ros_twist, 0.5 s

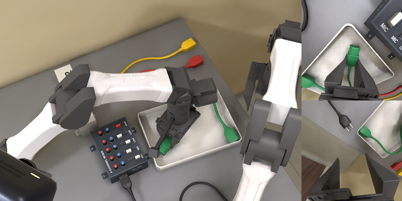R 400 -292 118, -1 2 -100, -3 100 2, 75. L 278 -73 18, -1 -2 -100, 29 96 -2, 25. Camera -198 -225 1120, 46 19 -87, 33 -94 -3

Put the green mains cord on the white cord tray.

right_twist: {linear: {x: 0.000, y: 0.000, z: 0.000}, angular: {x: 0.00, y: 0.00, z: 0.00}}
right_gripper: {position: 0.075}
left_twist: {linear: {x: -0.032, y: -0.029, z: -0.002}, angular: {x: 0.01, y: 0.11, z: -0.18}}
left_gripper: {position: 0.015}
